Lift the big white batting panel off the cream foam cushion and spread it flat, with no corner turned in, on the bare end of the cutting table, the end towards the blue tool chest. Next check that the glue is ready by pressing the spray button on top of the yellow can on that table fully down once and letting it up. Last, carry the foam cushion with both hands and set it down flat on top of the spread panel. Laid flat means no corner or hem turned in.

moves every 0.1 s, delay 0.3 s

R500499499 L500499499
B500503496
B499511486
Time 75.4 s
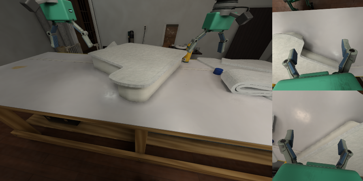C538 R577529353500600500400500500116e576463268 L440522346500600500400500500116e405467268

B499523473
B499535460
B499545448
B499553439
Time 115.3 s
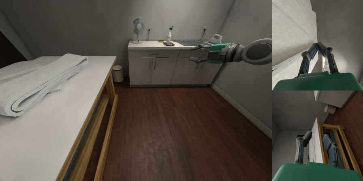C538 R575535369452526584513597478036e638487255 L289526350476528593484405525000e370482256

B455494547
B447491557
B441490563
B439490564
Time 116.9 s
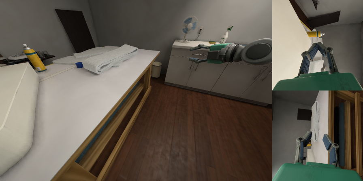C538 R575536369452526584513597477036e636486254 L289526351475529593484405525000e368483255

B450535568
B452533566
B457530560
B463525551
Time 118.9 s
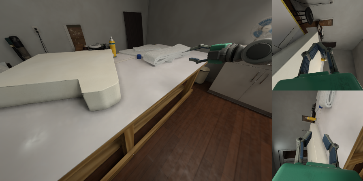C538 R575535369452526584513597478036e639487255 L289527350476528593484404525000e370482257

R454510515510491500500 L501521498502506501540
R451510515511492501500 L501521498501506501540
R450509514510494502500e469512543 L502521498501507501535
R451509515509496503500e464512542 L503522498501507500500
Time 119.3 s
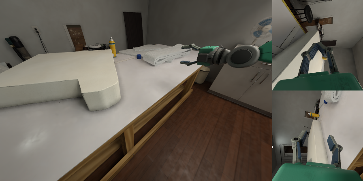C538 R563538373444519581515598487066e636491265 L289532350479526594487404524007e366486256

R451509515508499504500e459511540 L502524498501508499500
R451510515507501505500 L502524499501508498500
R451510515506502505500 L502525499501508498500
R452510515504502505500 L503523500501508498500
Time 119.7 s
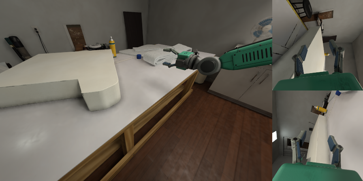C538 R542543380437507577514599503066e623495282 L289543350488525596490403523066e360493256

R452510515502503505500e452518527 L504521501501507498500
R452510515500503505500e452520524 L504518504501506498500
R452510515499502504500e452520520 L505517506500506498500
R453510516497502503500e452519516 L506517508500506499500
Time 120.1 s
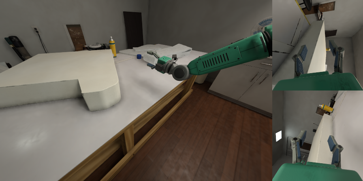C538 R520548388438496578507599511066e604500297 L290555350501524597490403524066e355504258

R455513516495501501500e454521513 L506520509501505500500
R458517516493499500500 L506521510502505500500
R466526517490498499500 L506520510501504501500
R474534519487498498500 L506517508501503502500
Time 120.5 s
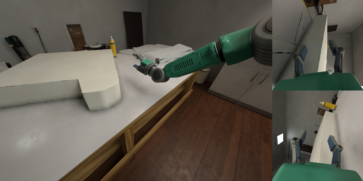C538 R499553395441493580501600509066e585508305 L291564353510523597489404524066e353515261

R481539519485498498500 L506514507501503502500
R486538517486499498500 L505512505501502502500
R491530513489499498500 L505508504
R495519508493499498500 L505503502501501501500
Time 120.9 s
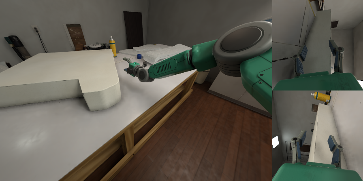C538 R483564403439505579502600495066e570518309 L293573358516522596492403523066e352526265

R500508503496500499500
L503498498
hold
hold
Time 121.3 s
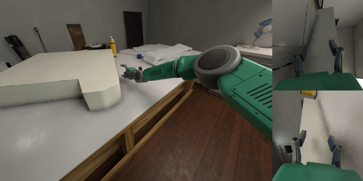C538 R477578409438519576505598479066e563530311 L294578361518521596494403522066e353533268

hold
hold
R501497499 L504496497
hold
R501497498
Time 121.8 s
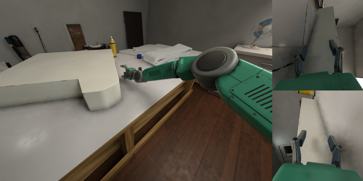C538 R477579410438521576505597478066e562530311 L294579361518521596494403522066e353534268

hold
hold
hold
R497498500 L505497502
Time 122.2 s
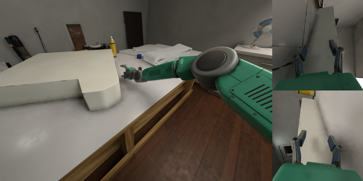C538 R477578410438521576505597478066e562530311 L294578361518521596495403522066e352533268

R492499503 L508497506
R485499507 L512498512
R480498509500500499500 L514498516
R480499506 L516498515
R482498502 L517497511
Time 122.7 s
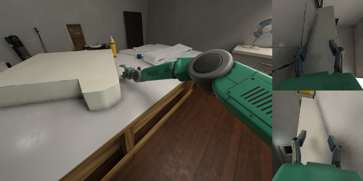C538 R474579411438521576505597478066e560532311 L296578363518521596495403522066e353533269

R485497498 L517496506
R487497495 L517496504
R484498492 L520496505e502494502
R481497490501499501500 L522495506
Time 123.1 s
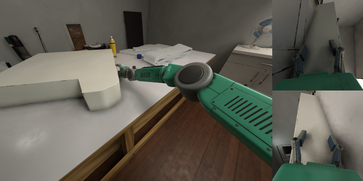C538 R466579415438522575506597477066e550540309 L301579369518521596494403522066e356531272

R479493488502499501500 L522491506502502500500
R478489486502499501500 L523485507503502500500
R478479485504499501500 L521475506505502501500
R481470483506499502500e487488496 L520464505507502501500
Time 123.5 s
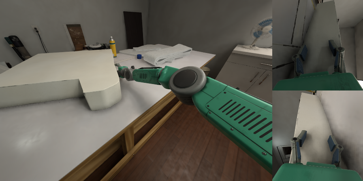C538 R464578415439520576506598479066e546543308 L305579369516521596494403522066e356526271

R483462481507499503500 L520455502509502501500
R486457480508500504500 L521448499510502501500
R487453480509501504500 L521444498511501501500
R487453480509501504500 L520444498512501501500
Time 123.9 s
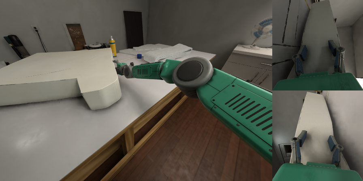C538 R463570413438516577505599484066e548536307 L306571368516517597497402518066e356520267

R487454481509500505500 L519447498512501501500
R486459482508500505500 L519451499511501500500e500488489
R486467485507500504500 L519460501510501500500
R486476487506501504500 L518469502509501499500
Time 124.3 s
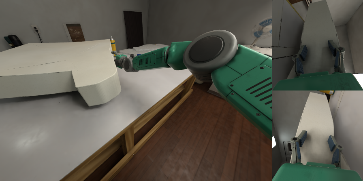C538 R464552409437507578504600494066e552520306 L308554364517508598501400508066e356508261

R485486489 L517478504
hold
L516488506
hold
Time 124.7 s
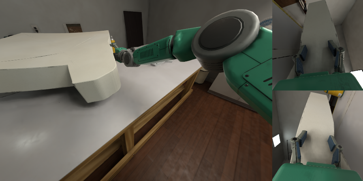C538 R464541407437501578502600500066e553512304 L308543362517503599502400502066e357502256

hold
hold
B498502502
B494507505
B488514510
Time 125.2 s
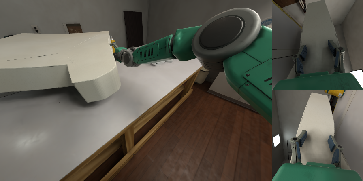C538 R464541407437501578502600500066e553511304 L308543362517503599502400502066e357502255

B482521516
B475527521
B470532526
B465536530
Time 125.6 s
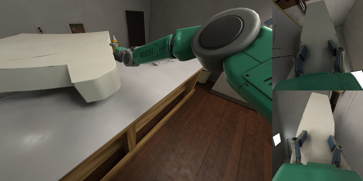C538 R463541406437501578502600500066e552511304 L308542362517503599503400503066e356502257

B461540533
R486494489 B457543536
B454546539
B452548541
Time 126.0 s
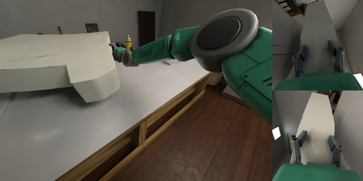C538 R463542406437501578502600500065e554512304 L307543362517503599502400503066e358503259

B450549542
B451549542
B451549541
B453548540
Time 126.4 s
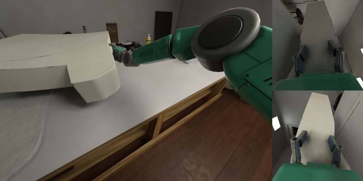C538 R463541406437501578502600500065e556511305 L308543362517503599502400502066e360502260

B455546538
B459542536
B463538532
B468534528
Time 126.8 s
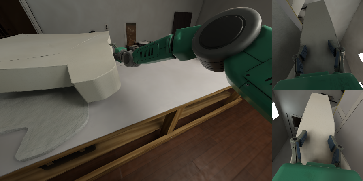C538 R464541406437501578502600500065e558511305 L309543362517503599502400502066e361502260

B473529524
B478523520
B484516514
B490510508
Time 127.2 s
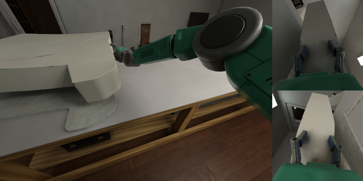C538 R465541406437501578502600500066e557511305 L309543362517503599502400502066e360501258

hold
hold
hold
hold
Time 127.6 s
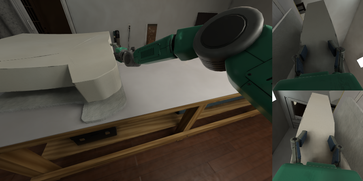C538 R465541406437501578502600500066e556511304 L310543362517503599502400502066e359501256

hold
hold
L514490505
hold
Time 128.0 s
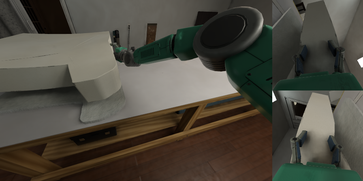C538 R465541406437501578502600500066e554511304 L309542362517503599503400502066e357501255

hold
hold
hold
hold
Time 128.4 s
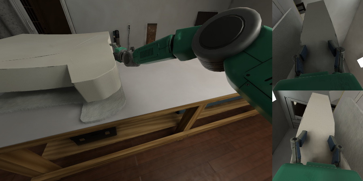C538 R464541406437501578502600500066e553511304 L309543362517503599502400502066e357502255

R485500490 L516494505
R485508490 L516501505
R484519490502500503500 L515512504
R483527490 L514519504
R483529490500500503500 L514523504503500498500
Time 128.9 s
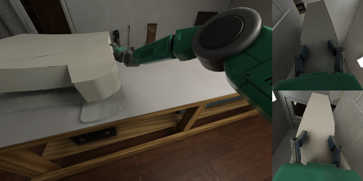C538 R464542406437501578502600500066e553512304 L309543362517503599502400502066e357502256

R484527490498500502500 L515521504501500497500
R485523490496501502500 L516517504499501496500
R485521490495501502500 L516514505498501496500
R485519490494500501500e483522499 L516512506497500496500e500513511
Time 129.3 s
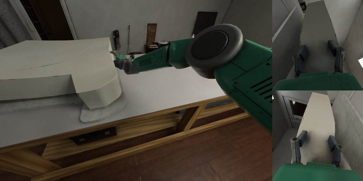C538 R463554406437503577503600499066e552518305 L308555361516504599502400504066e355508257

R486518491494500501500e484521498 L516511506497500496500
R486516490494501501500e480518497 L516509506497501496500
R484515490494501500500 L516508507496501496500
R483512490494501500500 L515506507497500496500
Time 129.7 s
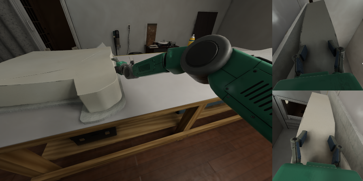C538 R464566406437513577506599488066e551524307 L308568361516515598499401515066e355512261

R483509490496500500500 L515501507499500497500
R483507490497500500500 L515499507
L515497508500500499500
hold
